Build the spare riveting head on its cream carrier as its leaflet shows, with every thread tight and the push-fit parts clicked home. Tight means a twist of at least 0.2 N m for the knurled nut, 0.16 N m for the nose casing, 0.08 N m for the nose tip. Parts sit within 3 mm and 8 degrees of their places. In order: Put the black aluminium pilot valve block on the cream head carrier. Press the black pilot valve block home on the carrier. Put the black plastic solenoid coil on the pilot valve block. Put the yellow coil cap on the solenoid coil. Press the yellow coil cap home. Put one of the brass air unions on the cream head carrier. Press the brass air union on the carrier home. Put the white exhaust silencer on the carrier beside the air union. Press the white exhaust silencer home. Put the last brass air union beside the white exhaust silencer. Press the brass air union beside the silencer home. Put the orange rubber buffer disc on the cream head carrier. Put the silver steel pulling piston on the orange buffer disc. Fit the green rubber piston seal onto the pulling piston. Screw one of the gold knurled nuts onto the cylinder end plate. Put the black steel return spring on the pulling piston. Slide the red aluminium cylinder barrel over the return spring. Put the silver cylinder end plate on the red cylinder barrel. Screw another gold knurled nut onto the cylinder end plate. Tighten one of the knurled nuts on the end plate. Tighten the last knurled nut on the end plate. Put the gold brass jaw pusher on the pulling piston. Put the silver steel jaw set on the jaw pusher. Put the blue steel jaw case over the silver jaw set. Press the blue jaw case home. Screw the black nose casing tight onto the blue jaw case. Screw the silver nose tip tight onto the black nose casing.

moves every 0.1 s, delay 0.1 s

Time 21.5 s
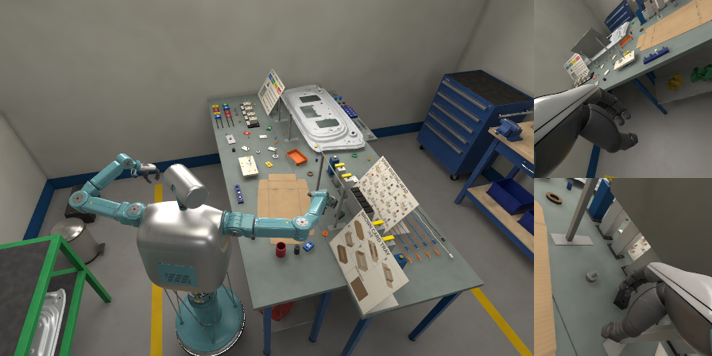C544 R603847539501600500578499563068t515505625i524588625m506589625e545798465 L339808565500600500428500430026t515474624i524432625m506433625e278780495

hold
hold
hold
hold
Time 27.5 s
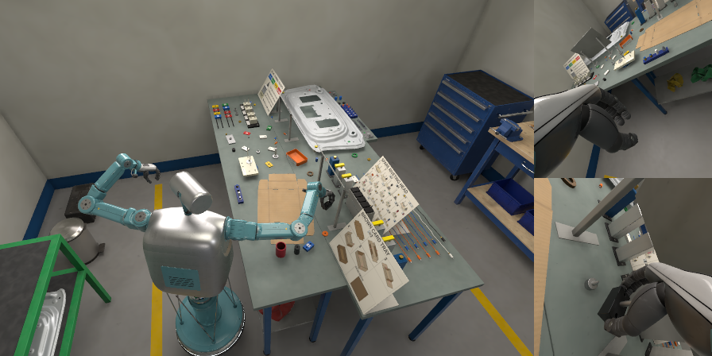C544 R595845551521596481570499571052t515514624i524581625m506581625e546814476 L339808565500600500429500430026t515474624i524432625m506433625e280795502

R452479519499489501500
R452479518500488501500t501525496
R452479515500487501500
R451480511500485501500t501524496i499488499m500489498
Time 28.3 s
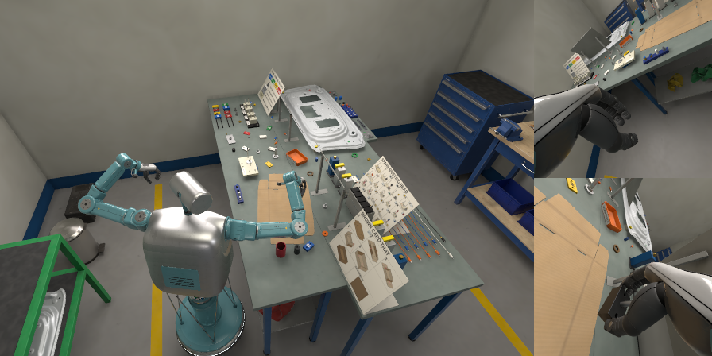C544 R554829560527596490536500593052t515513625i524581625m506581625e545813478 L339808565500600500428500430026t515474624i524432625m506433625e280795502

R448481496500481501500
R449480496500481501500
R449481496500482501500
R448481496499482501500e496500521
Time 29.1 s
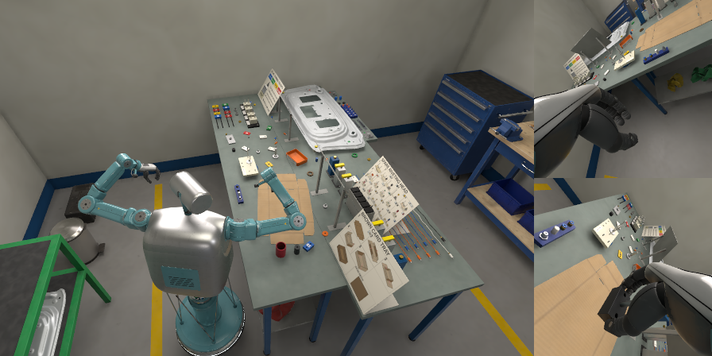C544 R511813556528596504484500599052t515513625i524581625m506581625e543809489 L339808565500600500429500430026t515474624i524432625m506433625e280795502

R477491499500491501500e497494511
R487494499500495501500e498495506
Re500496501
R499499500
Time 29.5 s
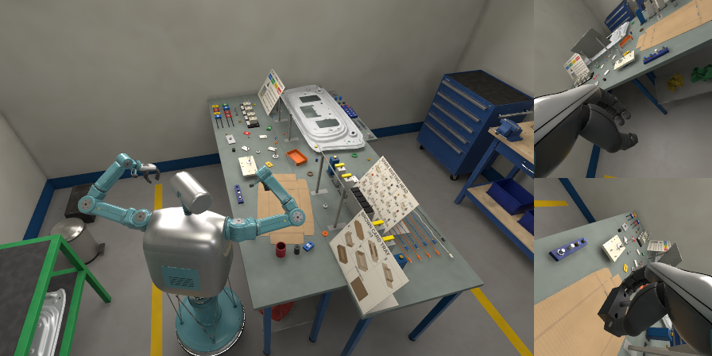C544 R506811556527596506478500597052t515513625i524581625m506581625e543807492 L339808565500600500428500430026t515474624i524432625m506433625e280794502

hold
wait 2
R500500500
L500501500
R500501500e500498498 Le500498498
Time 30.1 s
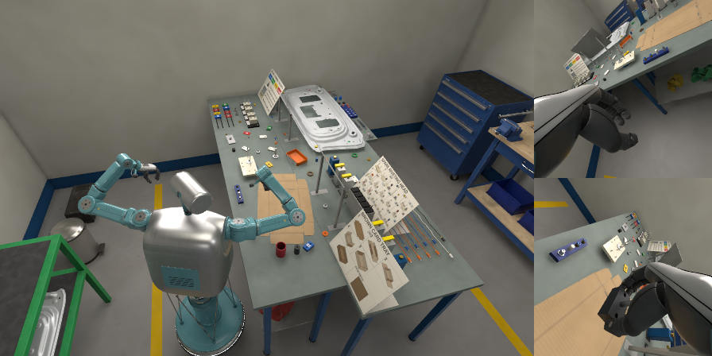C544 R506811556527596506478500598052t515513624i524581625m506581625e543807492 L339808565500600500429500430026t515474624i524432625m506433625e280795502

Re500496496 Le499494497
R500500500e500493493 L500500500e499491495
Re500491491 Le499490494
Re500489490 Le499488493
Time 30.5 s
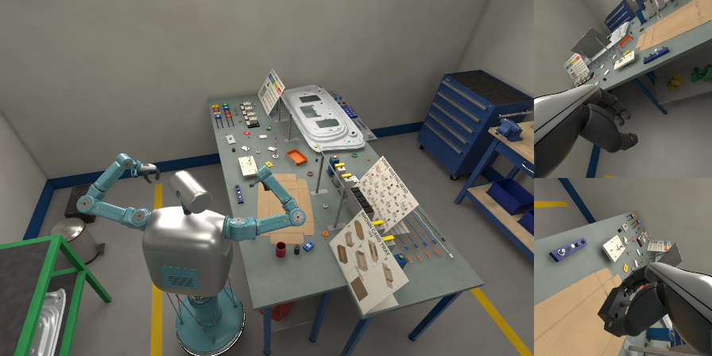C544 R506811556527596506478500598052t515513625i524581625m506581625e543805489 L339808565500600500429500430026t515474624i524432625m506433625e279791500

Re500488489 Le499486493
R500501500e500486488 L500501500e499484492
Re500485487 Le499482492
Re500484487 Le499481492
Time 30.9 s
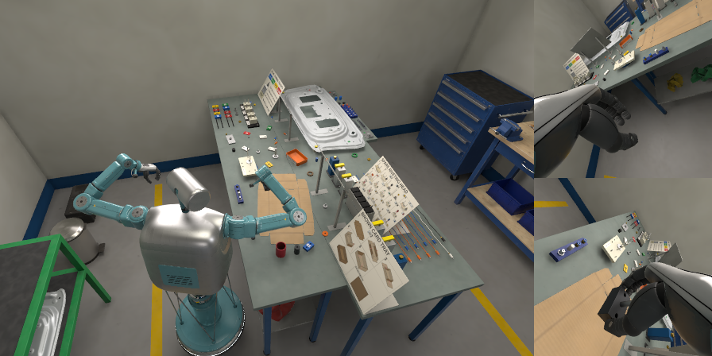C544 R506812556527596506478500598052t515513625i524581625m506581625e543799484 L339809565500600500428500430026t515474624i524432625m506433625e279785497

Re500483488 Le499481492
Re500483489 Le499481493
Re500484490 Le499481494
Re499485491 Le499482495
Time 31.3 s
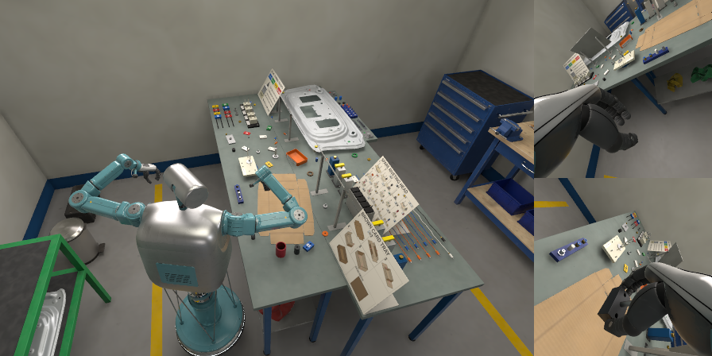C544 R506812556527596506478500598052t515513624i524581625m506581625e543792479 L339809565500600500428500430026t515474624i524432625m506433625e278777494

Re499485492 Le500483496
R500499500e499485492 L500500500e500483496
Re499485493 Le500482497
Re499485493 Le500482497
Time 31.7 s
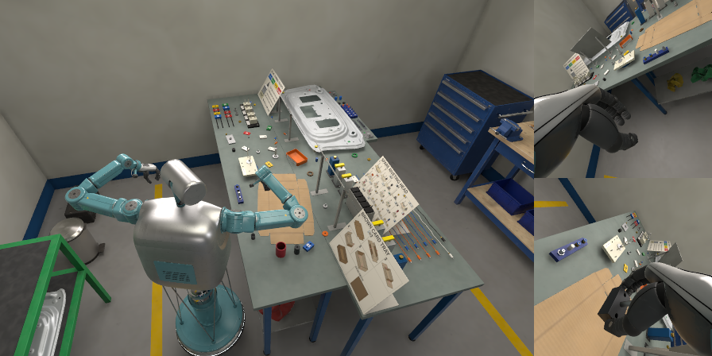C544 R506812556527596506478500598052t515513625i524581625m506581625e543786476 L339809565500600500428500430026t515474624i524432625m506433625e278770493

R500499500e499485494 L500499500e500483497
Re499487495 Le500484498
Re499490496 Le500488499
Re499493497 L499499500e500492499
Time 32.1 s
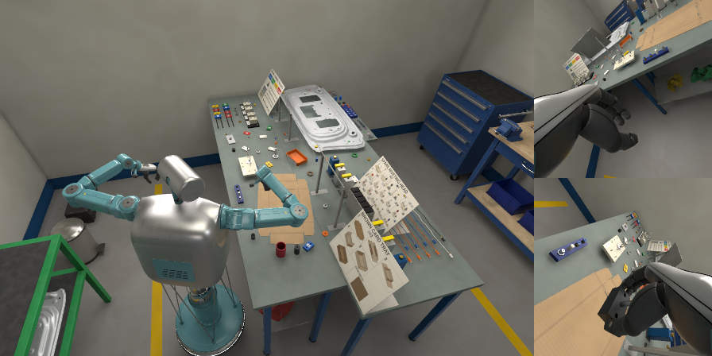C544 R506811556527596506478500598052t515513625i524581625m506581625e542781474 L339809565500600500428500430026t515474624i524432625m506433625e278763492

R499499500 L500499500e500494499
hold
R500499500
hold
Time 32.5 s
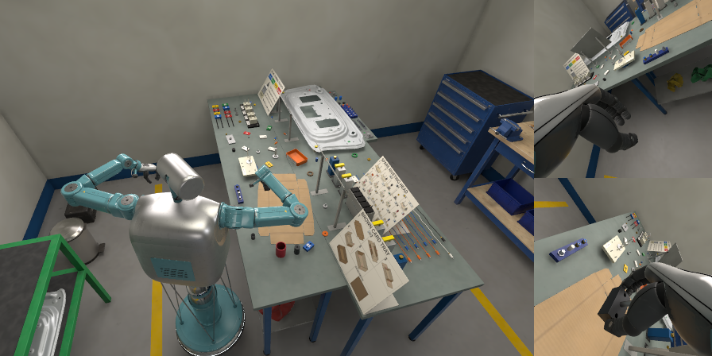C544 R506812556527596506478500597052t515513625i524581625m506581625e542779473 L339809565500600500429500430026t515474624i524432625m506433625e278762492

hold
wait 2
B501502498
B502505496
B504509493
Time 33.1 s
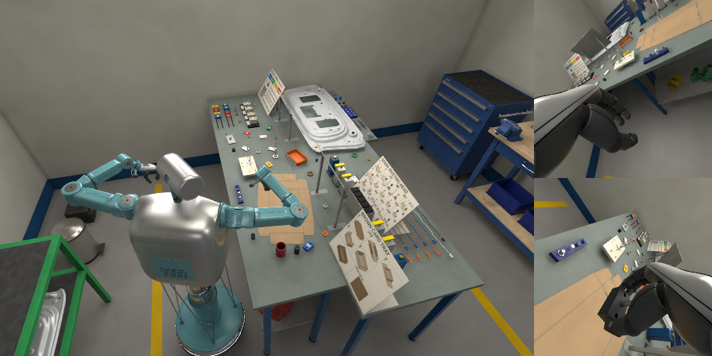C544 R506811556527596506478500598052t515513624i524581625m506581625e541779473 L339808565500600500428500430026t515474624i524432625m506433625e278762493

B505513491
B506516488
L499500500 B508519485
B509523482
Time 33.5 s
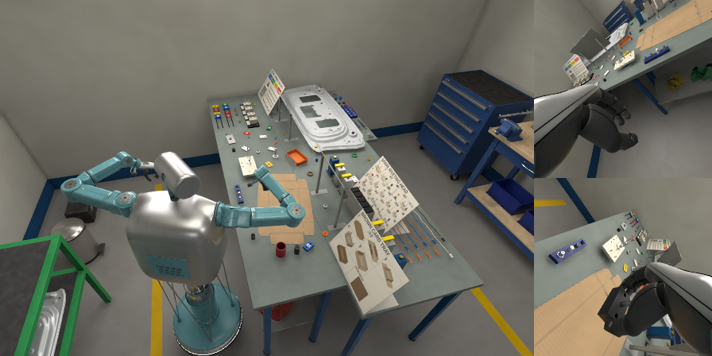C544 R504811556527596505481500598052t515513625i524581625m506581625e536779472 L337808571500600500426500433026t515474624i524432625m506433625e273762501

B511526480
B512529477
B513532475
B515536473
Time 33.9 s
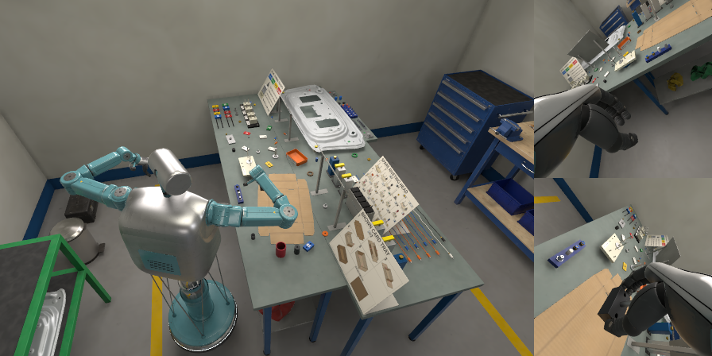C544 R499811556527596503488500599052t515513625i524581625m506581625e525779470 L334808582500600500422500438026t515474624i524432625m506433625e265762517

B516539470
B518541468
B519544466
B520546464
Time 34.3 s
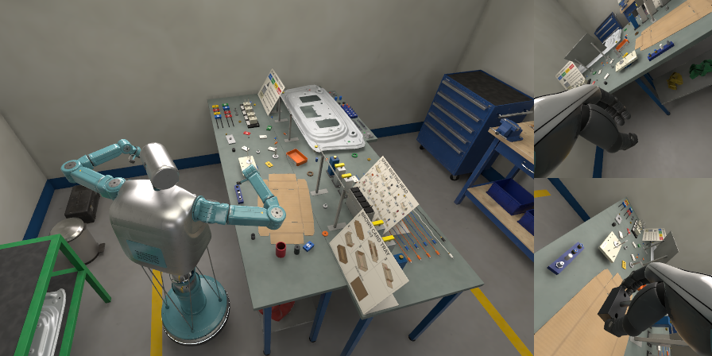C544 R492811557527596501497500600052t515513625i524581625m506581625e509779469 L330808598500600500416500445026t515474624i524432625m506433625e255762541

B521549461
B522551459
B523554458
B524556457
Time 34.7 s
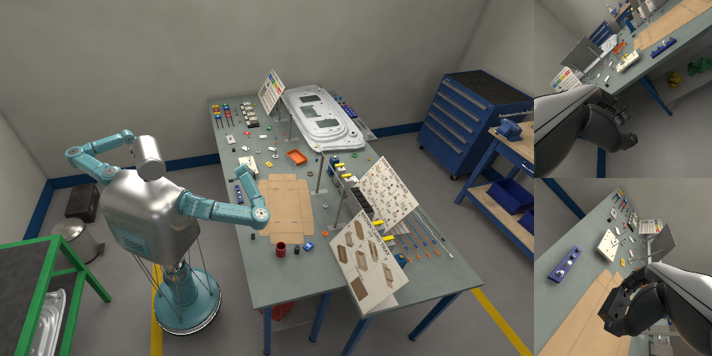C544 R484811559527596498509500600052t515513625i524581625m506581625e490779469 L328808619500600500410500456026t515474624i524432625m506433625e246762572

B526558455
B527559453
B527561452
B527562451
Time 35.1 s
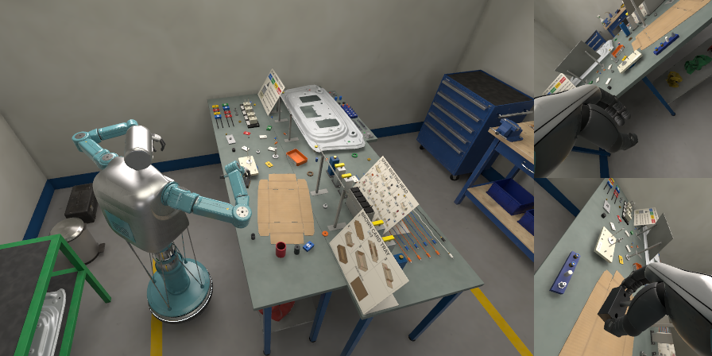C544 R475811563527596494523500597052t515513625i524581625m506581625e468779473 L328808644500600500405500469026t515474624i524432625m506433625e241762610

B528564450
B529565449
B530566448
B530567447
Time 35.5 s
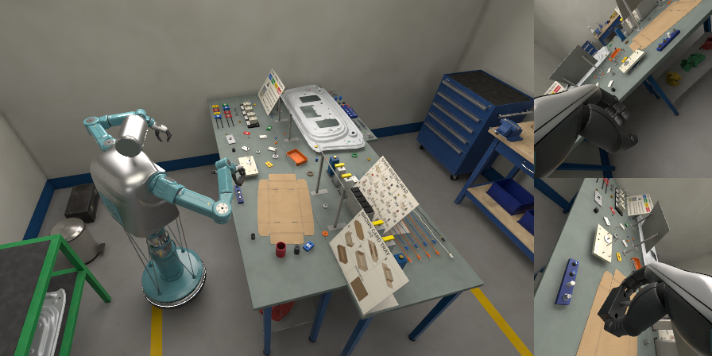C544 R465811568525596490538500593052t515513624i524581625m506581625e444779481 L333808671500600500401500484026t515474624i524432625m506433625e242762651

B530568446
B531569446
R500500500499500500500 B531569446
B531569446
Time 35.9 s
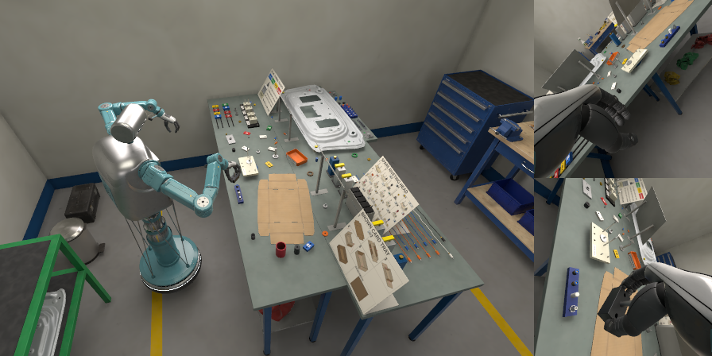C544 R455811576523596485554500584052t515513624i524581625m506581625e420779493 L344808702500600500400500502026t515474624i524432625m506433625e249762694

B531568446
B531568446
B530568446
B530568447
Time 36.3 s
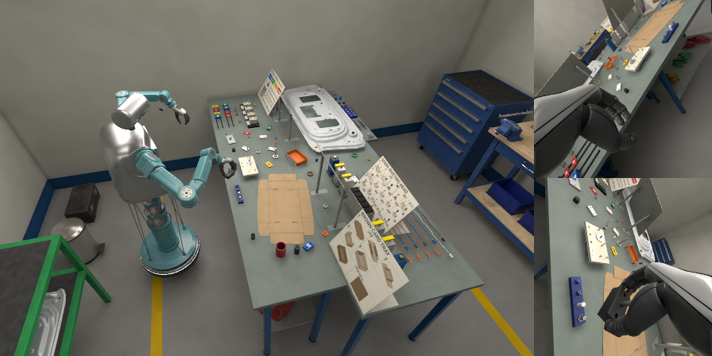C544 R448811584521596481566501575052t515513624i524581625m506581625e399779509 L357808724500600500401500517026t515474624i524432625m506433625e264762736

B530567448
B530566448
B529565448
B528564449
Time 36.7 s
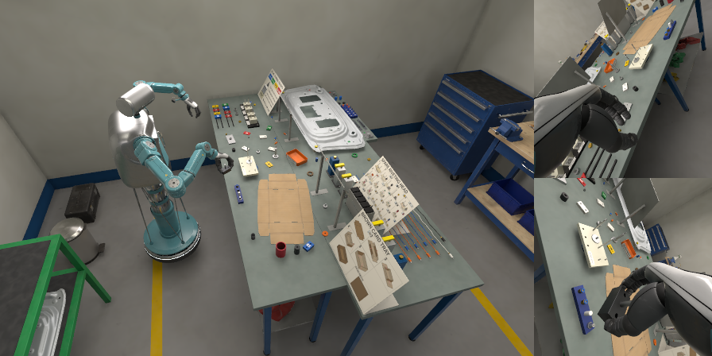C544 R442811594517596478577501564052t515513625i524581625m506581625e382779527 L374808747500600500405500532026t515474624i524432625m506433625e284762773

B528563451
Rt500523496i500489499m500489497 B527561452
B526559454
B525558455
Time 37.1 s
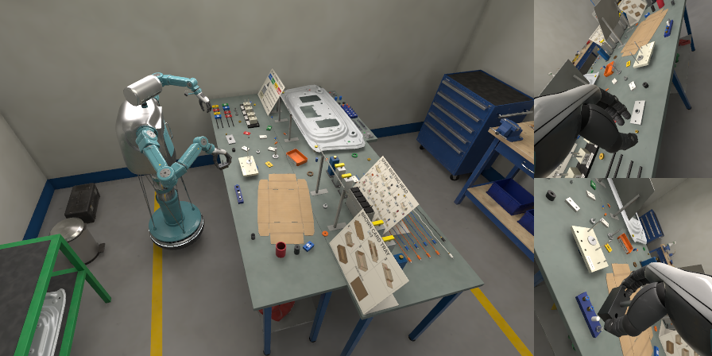C544 R437811604514596476586501551052t515513624i524581625m506581625e368779546 L394808765500600500411500546026t515474624i524432625m506433625e308762804

B524556456
B523553458
B522551460
B521549462
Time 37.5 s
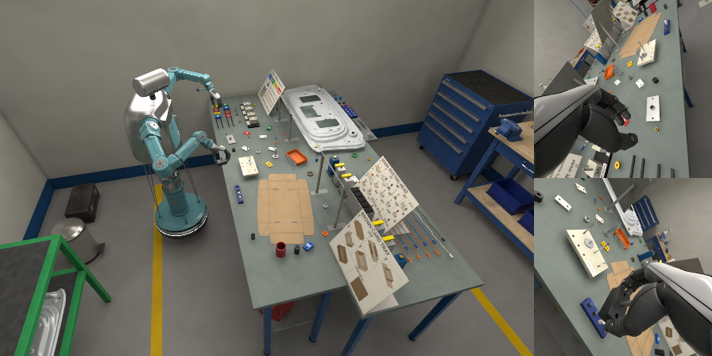C544 R435811613511596474592501540052t514513624i524581625m506581625e359779565 L413808779500600500418500558026t515474624i524432625m506433625e333762828

B520547464
B519544466
B518541468
B516538470
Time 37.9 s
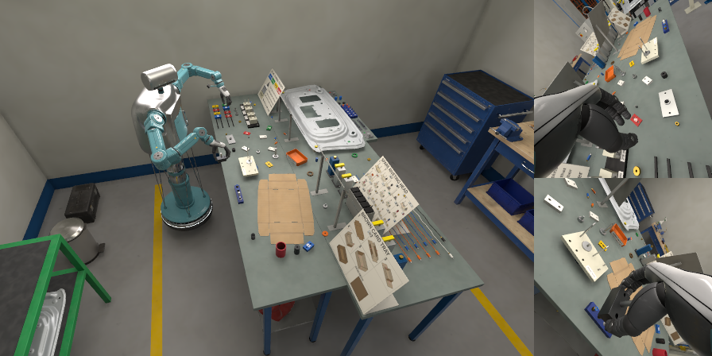C544 R434811621508596473596501529052t514514624i524581625m506581625e353779580 L430808788500600500425500566026t515474624i524432625m506433625e355762845

Rt502523496 B515535472
B513532475
B512529478
B511526480
